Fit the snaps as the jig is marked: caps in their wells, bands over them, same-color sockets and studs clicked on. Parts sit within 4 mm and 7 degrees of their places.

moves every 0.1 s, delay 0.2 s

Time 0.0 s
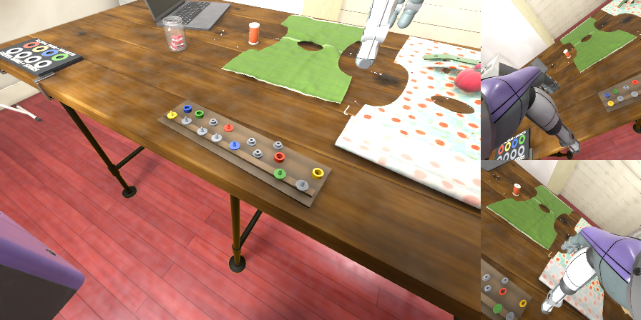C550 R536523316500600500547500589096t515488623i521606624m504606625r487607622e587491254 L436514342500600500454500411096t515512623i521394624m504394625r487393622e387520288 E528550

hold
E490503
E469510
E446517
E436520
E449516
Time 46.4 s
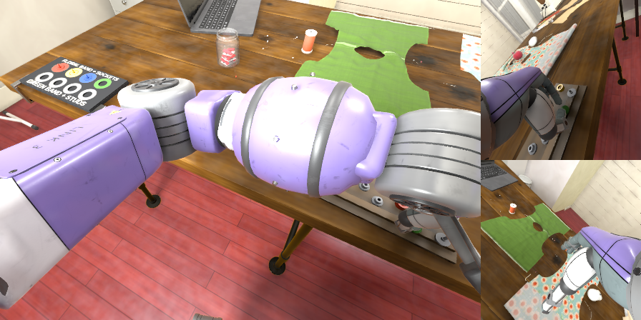C556 R606511312500600500520500598096t515488623i521606624m504606625r487607622e621509233 L568584280507600501404507475002t517466607i518441608m507457575r490460566e475554306 E511555

hold
hold
Lt500497500i500503500
Lt500495500i500505500
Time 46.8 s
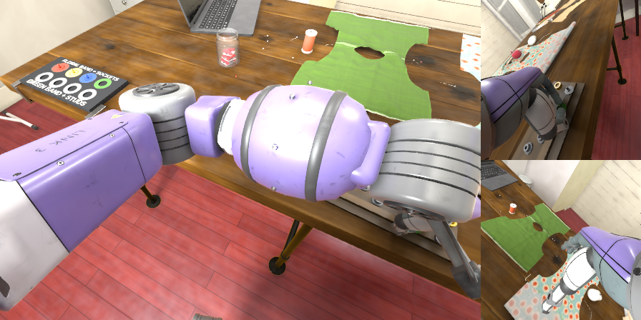C556 R606511312500600500520500598096t515488623i521606624m504606625r487607622e621509233 L568586281507600501404507475002t517465606i518441608m507457575r490460566e474555306 E511555

hold
Li500499500
Lt500502500i500501499m500500499
Li500502499m500500498r500500498
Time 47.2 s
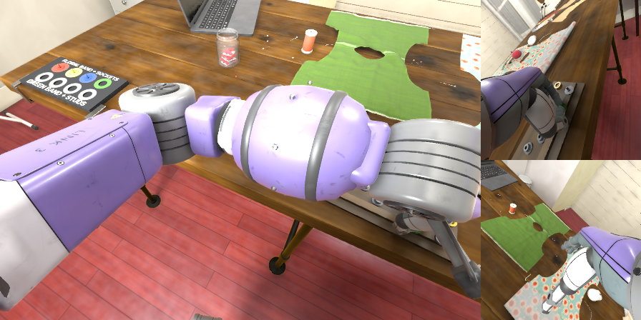C556 R606511312500600500520500598096t515488623i521606624m504606625r487607622e621509233 L568586281507600501404507475000t517462606i519444608m507457575r490460566e474555306 E511555

Lt500502500m500500497r500500497
L500499500m500500497
L500497500r500500498
L500491500t501499500m500500498
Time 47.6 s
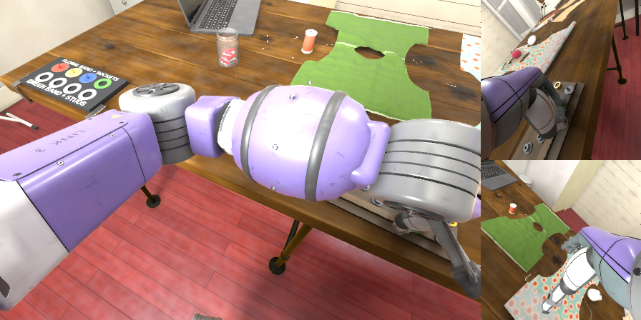C556 R606511312500600500520500598096t515488623i521606624m504606625r487607622e621509233 L568586281507600501404507475000t517463605i519445607m507457573r490460564e474555306 E511555

L497485502
L486481509500498500500
L473480516500495500500i500501500r500499499
L462485522500494500500e463492511
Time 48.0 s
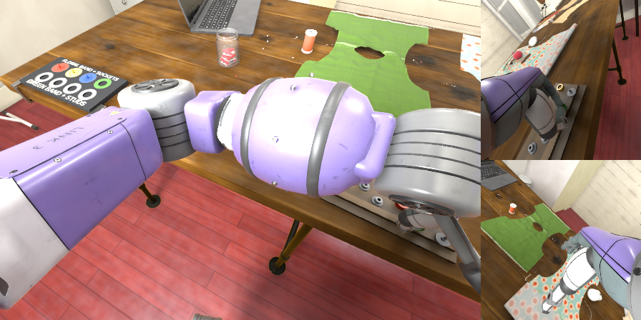C556 R606511312500600500520500598096t515488623i521606624m504606625r487607622e621509233 L568583281507600501404507474000t518463606i519445607m507457570r490460563e474553307 E511555

L456492525500493500500e455494509
L454497528500492500500e450498506
L454500527500492501500e451501501
L454500527500493501500e450500497
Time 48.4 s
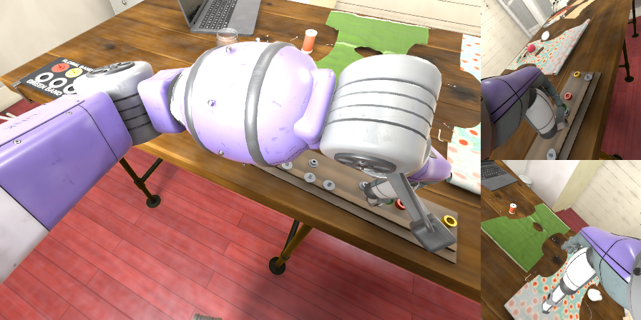C556 R606511312500600500520500598096t515488623i521606624m504606625r487607622e621509233 L552577290507600502406507466000t518463606i519446608m507457570r490459562e459550311 E511555

L453500528500493500500e446495494
L453500528500492500500e447495490
L454500527500492501500e451496487
L453501527500492501500t499498499e450494483
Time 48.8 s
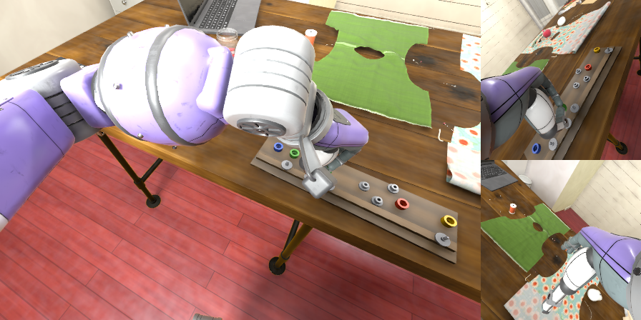C556 R606511312500600500520500598096t515488623i521606624m504606625r487607622e621509233 L532576302507600503411507456000t518463606i519446608m507457570r490459562e436550310 E511555

L455500527500493500500
L454500527500493500500
L453500528500492501500
L453500528500492501500
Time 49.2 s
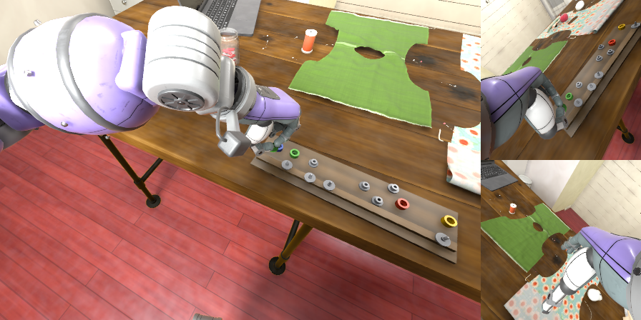C556 R606511312500600500520500598096t515488623i521606624m504606625r487607622e621509233 L512576314507600504416508446000t517463606i519446608m507457570r490459562e415547302 E511555

L454500528500492500500t501499500
L454500528500492500500
L453500527500492500500
L453500528500492501500e477486476
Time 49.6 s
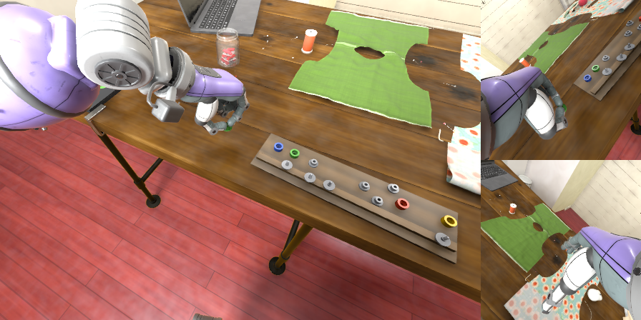C556 R606511312500600500520500598096t515488623i521606624m504606625r487607622e621509233 L491576326506600504423507436000t517463606i519446608m507457570r490459562e398543291 E511555

L453500528500492501500e481486478
L454500527500492500500
L454500528500492500500
L454500527500493500500
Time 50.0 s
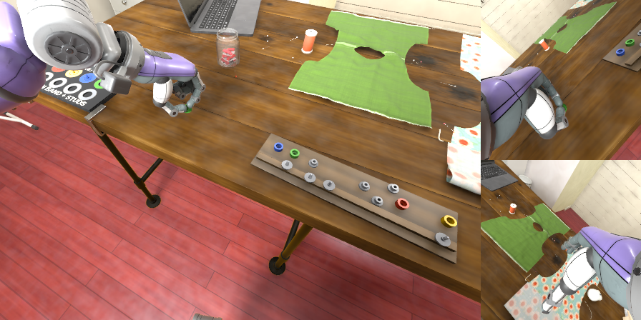C556 R606511312500600500520500598096t515488623i521606624m504606625r487607622e621509233 L471576338505600505431507428000t518463606i519446608m507457570r490459562e388538280 E511555

L455500527500493500500
L453500528501492500500
L454501527501492501500
L454501527500492501500
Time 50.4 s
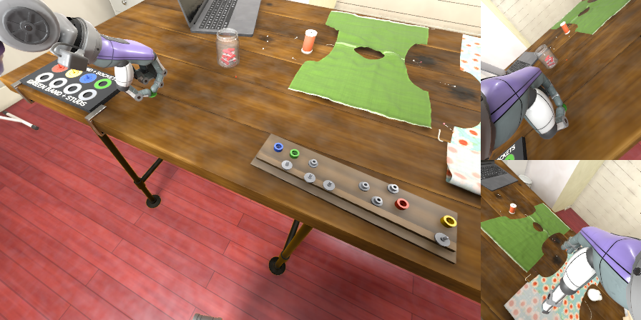C556 R606512312500600500520500598096t515488623i521606624m504606625r487607622e621509233 L451576350505600505440507420000t518463606i519446608m507457570r490459562e383535274 E511555

L453500527500492500500
L454503527500492500500
L456507526500493501500
L464513522501494501500e504502508
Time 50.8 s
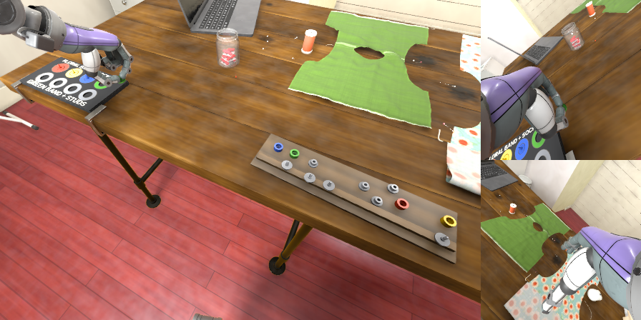C556 R606512312500600500520500598096t515488623i521606624m504606625r487607622e621509233 L430577362504600506450507414000t518463606i519446608m507457570r490459562e382535272 E511555

L474519516501495500500
L486518508
L495514502
L499508500
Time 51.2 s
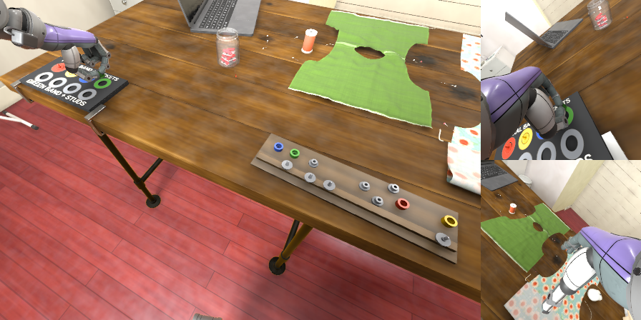C556 R606511312500600500520500598096t515488623i521606624m504606625r487607622e621509233 L415581370503600506457507410000t518463606i519446608m507457570r490459562e384536275 E511555

hold
hold
hold
L501501500
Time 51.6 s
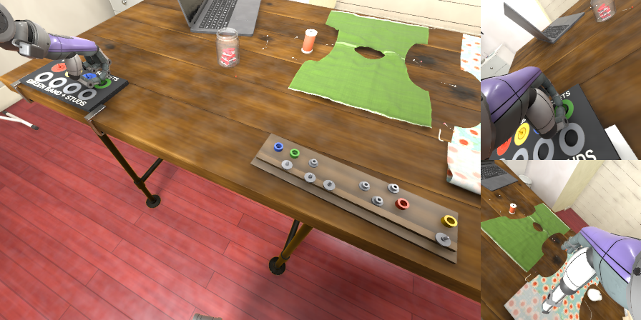C556 R606511312500600500520500598096t515488623i521606624m504606625r487607622e621509233 L413586372503600506459507409000t518463606i519446608m507457570r490459562e384537275 E511555

L501502500
L500503500
L500503500t500499499
hold
Lt500501500i500499500
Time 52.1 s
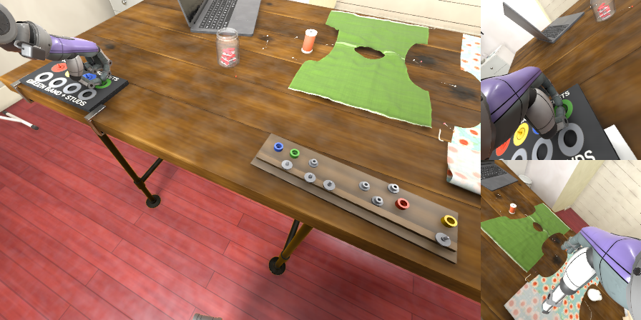C556 R606511312500600500520500598096t515488623i521606624m504606625r487607622e621509233 L413586372503600507459507409000t518463606i519446608m507457570r490459562e384537275 E511555

Lt500502500i500498500
Lt500503500i500497500
Lt500503500i499497500
Li499496500m500500502r500501502
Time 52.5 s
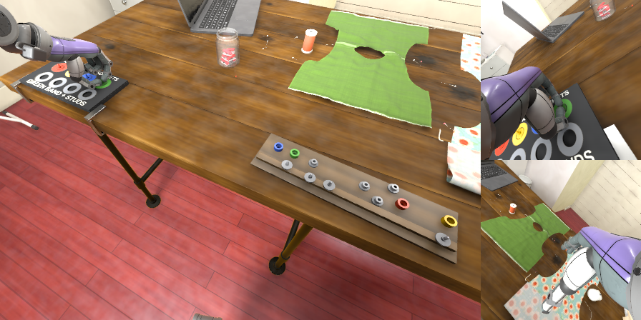C556 R606511312500600500520500598096t515488623i521606624m504606625r487607622e621509233 L413587372503600506459507409000t518463606i519445608m507457570r490459562e384537275 E511555

Lr500501503
L500499500t500499501i500499500m500500502r500501503
L500493500m500500502r500500502
L502485498m500500502
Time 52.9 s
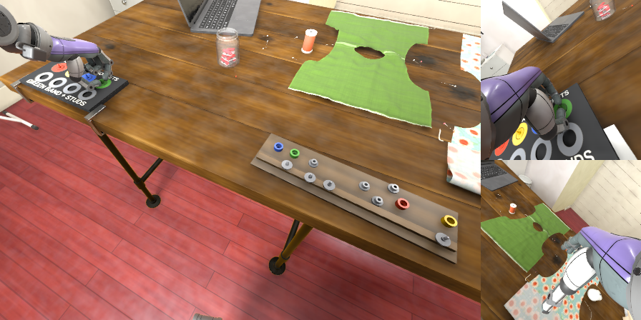C556 R606511312500600500520500598096t515488623i521606624m504606625r487607622e621509233 L413587372503600506459507409003t517466606i518440608m507457571r490460563e384537275 E511555

L512479492500501500500r500500501
L525477486500503500500
L537483480500505500500m499500501
L544490475499506500500
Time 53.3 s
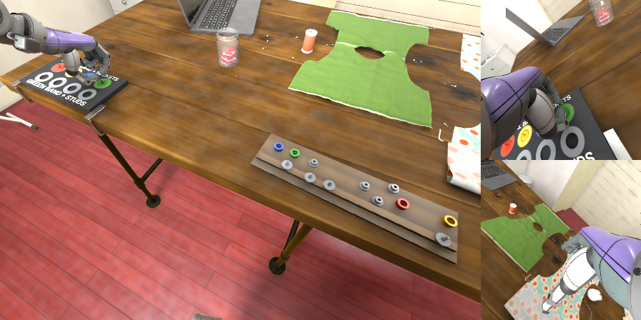C556 R606511312500600500520500598096t515488623i521606624m504606625r487607622e621509233 L415581370503600506458507410002t518465607i518440608m507457573r490460565e384536274 E511555

L546496474499506500500
L547499474500506500500
L548500473500506500500
L548500473500506499500e504500507
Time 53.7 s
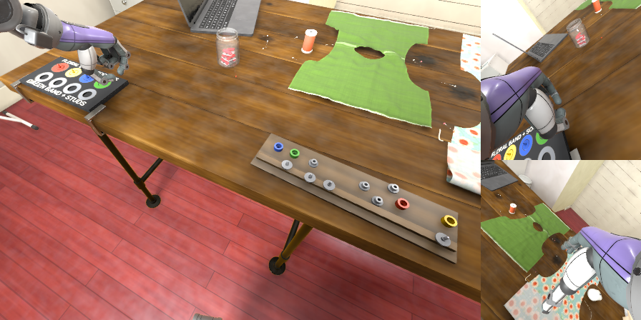C556 R606511312500600500520500598096t515488623i521606624m504606625r487607622e621509233 L433576360503600506451507413002t518465607i518440608m506457574r490460566e382534272 E511555

L547500474500506499500
L546500474499506500500
L547501473499506500500
L547500473500506500500
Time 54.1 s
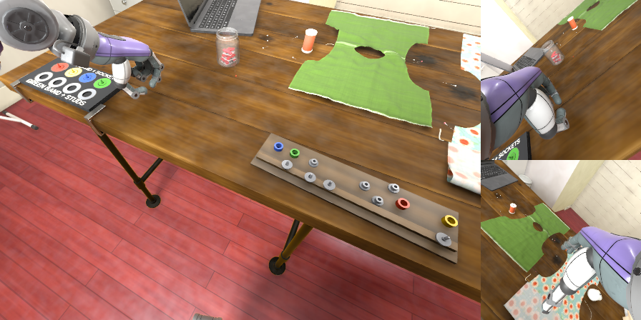C556 R606511312500600500520500598096t515488623i521606624m504606625r487607622e621509233 L451576350504600506445507417001t518465607i518440608m506457574r490460566e384535275 E511555

L546500474500506500500
L548500473500506500500
L547500474500506500500e525510526
L547500473499507500500e528509527
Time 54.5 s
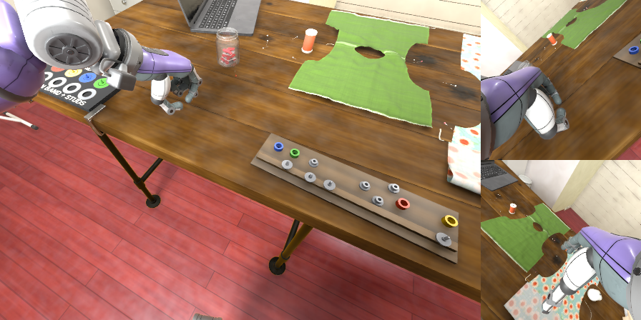C556 R606511312500600500520500598096t515488623i521606624m504606625r487607622e621509233 L474576337504600506436507423001t518465607i518440608m506457574r490460566e390539283 E511555

L547500473499507500500e531511527
L547500474500506499500e537510527
L548501473500506499500
L545503474500506500500
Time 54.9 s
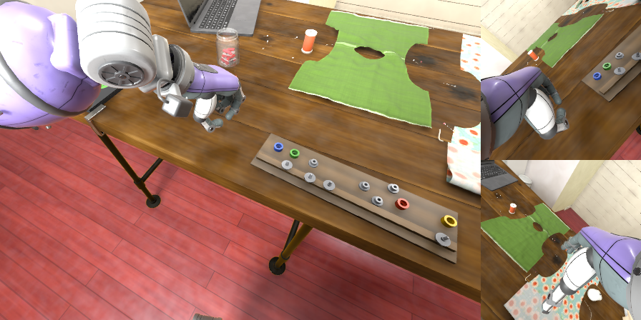C556 R606511312500600500520500598096t515488623i521606624m504606625r487607622e621509233 L495576325504600505429506429001t518465607i518440608m506457574r490460566e402544294 E511555

L543506476500505500500
L537509479500504500500
L524512486500503500500
L511513494500502500500
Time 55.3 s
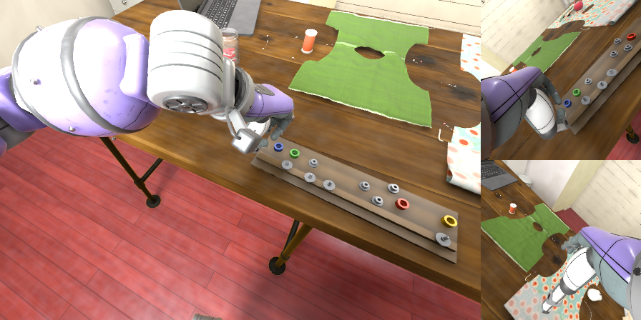C556 R606511312500600500520500598096t515488623i521606624m504606625r487607622e621509233 L515578314505600504424507436001t518465607i518440608m506457574r490460566e420549305 E511555

L503509498
hold
hold
hold
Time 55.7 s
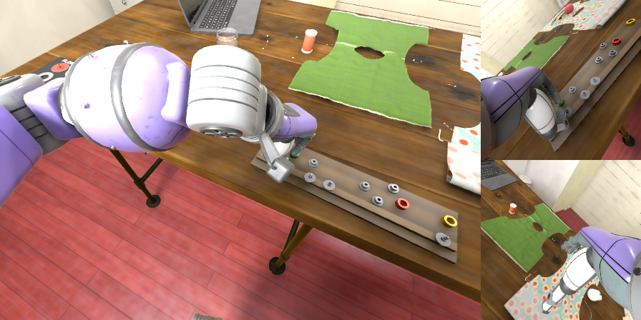C556 R606511312500600500520500598096t515488623i521606624m504606625r487607622e621509233 L522582310505600504422506438001t518465607i518440608m506457574r490460566e427553306 E511555

L500502499
L500505497500500499500
L501507497
L500508499
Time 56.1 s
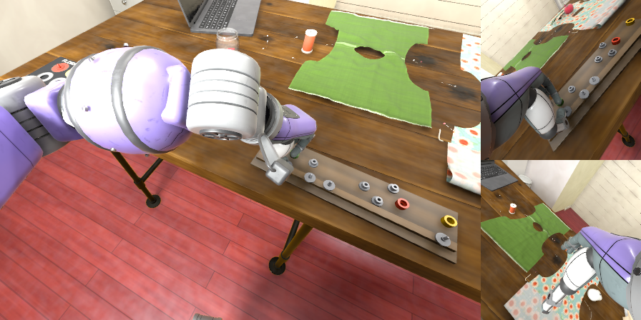C556 R606511312500600500520500598096t515488623i521606624m504606625r487607622e621509233 L522583310505600504422507438001t518465607i518440608m506457574r490460566e427553306 E511555

L500507500
L500505500
L500503500
hold
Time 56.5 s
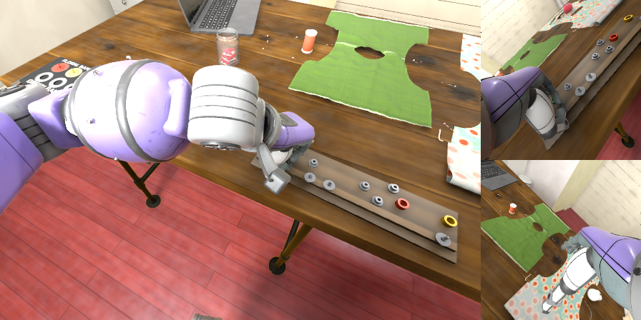C556 R606511312500600500520500598096t515488623i521606624m504606625r487607622e621509233 L522586309506600504422507438001t518465607i518440608m506457574r490460566e426555305 E511555

Lt500501500
Lt500497500i500505500
hold
Lt500497500i501505500
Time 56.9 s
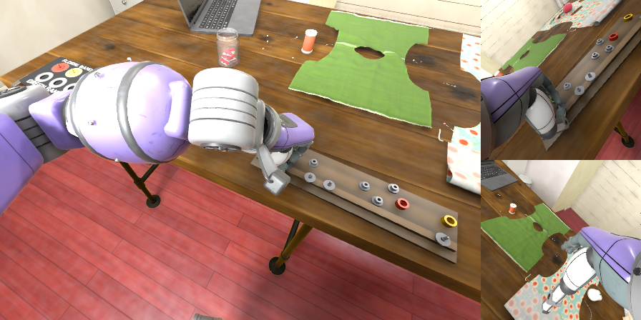C556 R606511312500600500520500598096t515488623i521606624m504606625r487607622e621509233 L522586309506600504422507438001t518465606i518440608m506457574r490460566e426556305 E511555

Li500499500
Lt500502500i500501500
Li500502499m500500498r500500499
L500500500t500501500i500503499r500500497
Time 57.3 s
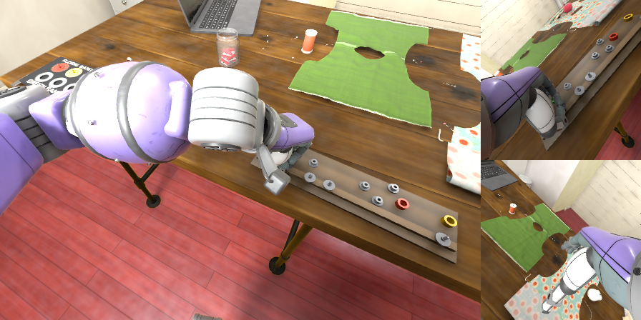C556 R606511312500600500520500598096t515488623i521606624m504606625r487607622e621509233 L522586309506600504422507438000t518461606i519444608m506457574r490460566e426556305 E511555

L500498500m500500497
L500494500r500499498e500493503
L500488500m500499498r500499499
L492483504501499500500
